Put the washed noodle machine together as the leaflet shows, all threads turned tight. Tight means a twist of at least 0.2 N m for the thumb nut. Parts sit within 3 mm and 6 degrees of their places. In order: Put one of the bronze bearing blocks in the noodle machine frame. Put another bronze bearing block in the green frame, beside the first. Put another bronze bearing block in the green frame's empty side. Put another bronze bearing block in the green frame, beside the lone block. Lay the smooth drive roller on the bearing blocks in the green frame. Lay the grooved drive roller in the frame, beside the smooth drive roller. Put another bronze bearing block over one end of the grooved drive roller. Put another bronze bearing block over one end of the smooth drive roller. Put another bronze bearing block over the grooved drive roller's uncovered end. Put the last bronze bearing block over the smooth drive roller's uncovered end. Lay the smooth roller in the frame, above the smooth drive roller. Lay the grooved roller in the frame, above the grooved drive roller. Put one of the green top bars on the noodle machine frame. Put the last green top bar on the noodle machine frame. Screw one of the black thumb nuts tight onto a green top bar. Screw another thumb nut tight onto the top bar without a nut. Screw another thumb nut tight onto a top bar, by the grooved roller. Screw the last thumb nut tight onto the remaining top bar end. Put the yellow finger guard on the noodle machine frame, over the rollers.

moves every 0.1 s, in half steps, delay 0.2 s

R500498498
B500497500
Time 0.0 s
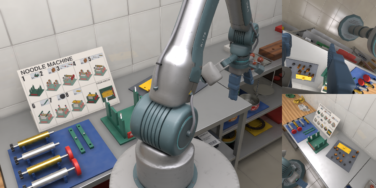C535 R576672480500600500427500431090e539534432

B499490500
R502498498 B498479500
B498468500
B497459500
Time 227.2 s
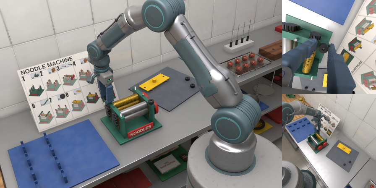C535 R447703532495600506435492575035e513585480

R497496484500390502500
R500496482500390500500
R505498483498390500500
R507498484498390500500
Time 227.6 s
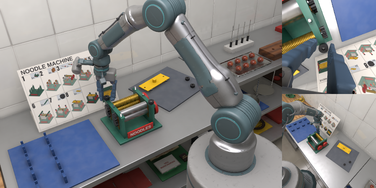C535 R445703530492600500400492502035e514585480

R509498486498390500500
R512498487500390500500
R514498489500390500500
R517496493498388500500
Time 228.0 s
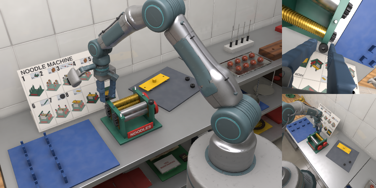C535 R447703526494600494431491428035e514586481

R518496496498388500500
R518498500500390500500
R517498503500390500500
R517498505500390500500
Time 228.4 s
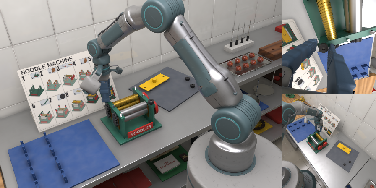C535 R450703525500600491507491401035e513587481

R516498507500390500500
R514498509500390498500
R511496512500390498500
R507498513500390500500
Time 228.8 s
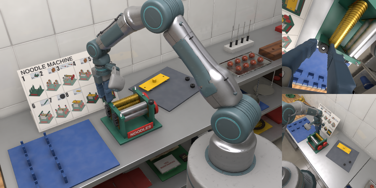C535 R453703527506600494578491439035e513587481

R503498516500390502500
R501496514502396500500
R498496509502424500500
R496498503500454500466
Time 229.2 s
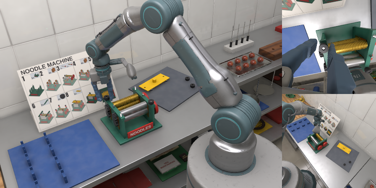C535 R454703530508600500598492516035e512587481

R498498500500480500500
hold
hold
R504496499500508502500
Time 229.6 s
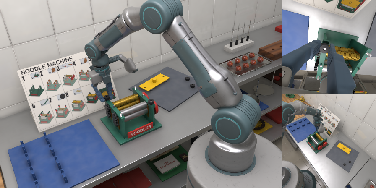C535 R452703531508600503589491545024e512587480

R505496495500546500500
R506496489500590500500
R504496487500610500500
R501496485500612500500
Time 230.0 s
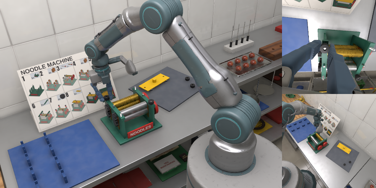C535 R453703530508600501597492523023e512587480

R499496486500612498500
R497496486500614498500
R494496489500614500500
R492496489498612500500
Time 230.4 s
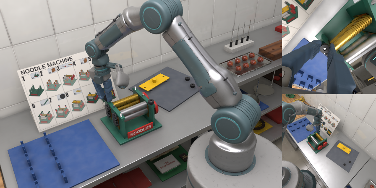C535 R452703528507600495581491442023e512587481

R491496494498612500500
R489496496500612500500
R489496498500612500500
R490496500500612500500
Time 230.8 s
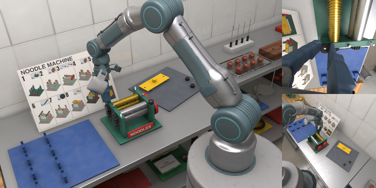C535 R450703526501600491510491401023e513587482

R491496504500614502500
R491496506500614502500
R493496507500612502500
R496496509500612502500
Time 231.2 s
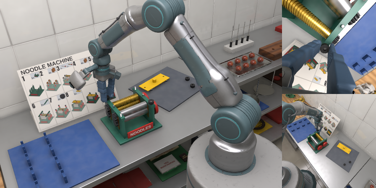C535 R447703527495600493432492427023e514586481

R498496511500612500500
R500496512500612500500
R502496512502614500500
R504494511502614500500
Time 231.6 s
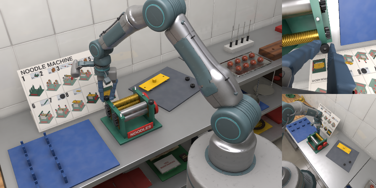C535 R446703529492600498401492492023e514585481

R508494511502612500500
R510494508502612500500
R511494506502612500500
R513494506502614500500
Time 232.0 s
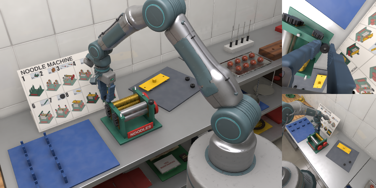C535 R447703532494600505428492569023e514585480

R515494501502614500500
R514494499502606500500
R510494500502566500500
hold
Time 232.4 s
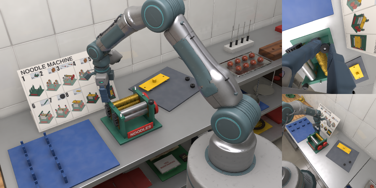C535 R450704533501600508515492599023e513585479

hold
hold
R502494502500500500511
hold
R504496499
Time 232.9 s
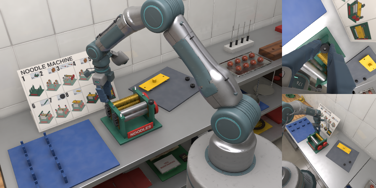C535 R451704532503600508533492594023e513586479

hold
R500498500502474500500
R493498504500430500500
R489498504500400500500
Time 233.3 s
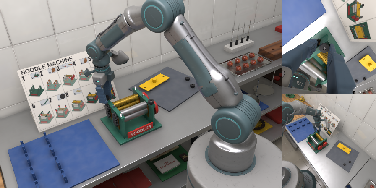C535 R451703533503600507534492594034e513586480

R488498500500390500500
R489498494500388500500
R490498490500388502500
R491498487500388502500
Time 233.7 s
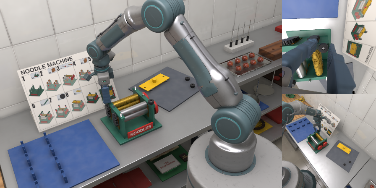C535 R448703533498600508470492595034e513586480

R493496487498388502500
R495496485498388502500
R499498484500388502500
R503498483500388500500
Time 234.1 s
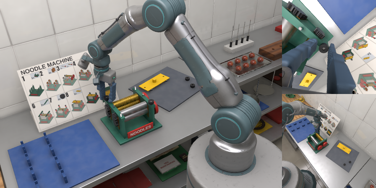C535 R446703531493600503409492541034e514585480

R507496482498390500500
R509496486498390500500
R512498487500388500500
R514498489500388500500
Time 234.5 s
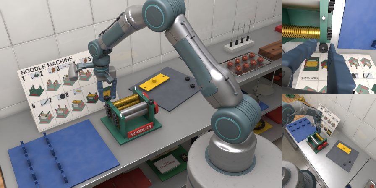C535 R446703528492600497405492469034e514586481

R516498491498388500500
R517498495498388500500
R518498498500388500500
R518496500500390500500
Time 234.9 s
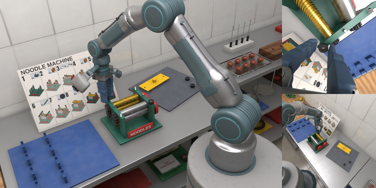C535 R448703525497600492469491405034e513586481

R517496505500390500500
R516496507500388500500
R512498510500388498500
R508498511500406498500
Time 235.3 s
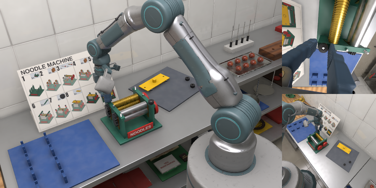C535 R452703526504600492550491414034e513587481

R504498507500438500500
R501498504500468500466
hold
hold
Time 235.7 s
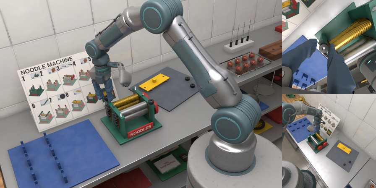C535 R453703528508600496593491464034e512587481

hold
R504496499
hold
hold
